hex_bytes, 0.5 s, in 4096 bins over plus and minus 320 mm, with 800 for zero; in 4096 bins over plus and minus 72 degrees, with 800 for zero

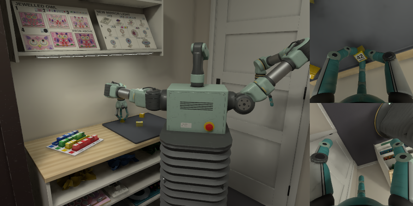R 623 346 1301, 0 100 0, -98 0 19, 142, tips 0 -82 147, 71 41 147, -71 41 147. L -262 548 1642, 0 100 0, -70 0 -72, 23, tips 0 17 144, 19 -8 146, -20 -8 146. Base. Camera 584, 0 25 97, 100 1 0

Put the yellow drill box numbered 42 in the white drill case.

7FF8008008008008000008008008008008008008008008008829CB6BB801800B18F098008008008008008008037F77FF800800800
